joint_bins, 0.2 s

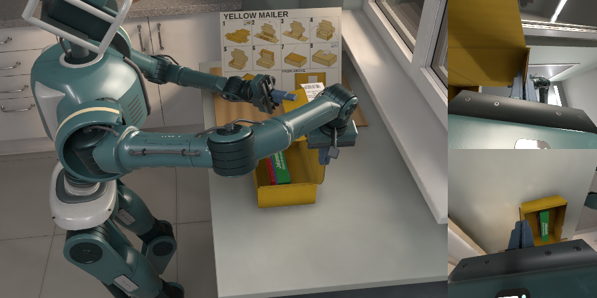R joints 106 34 -112 70 -62 77 -54, 571 -203 205, -1 21 -98, -99 11 3, 2. L joints 35 36 -50 100 -165 -6 -66, 563 42 223, 64 -74 19, -25 2 97, 2. Torso joints 436. Base. Camera 180 -1105 1056, 12 76 -64, 98 -19 -5

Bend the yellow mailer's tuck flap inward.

128 128 128 128 128 128 128 7 152 143 111 145 153 167 153 8 128 128 128 128
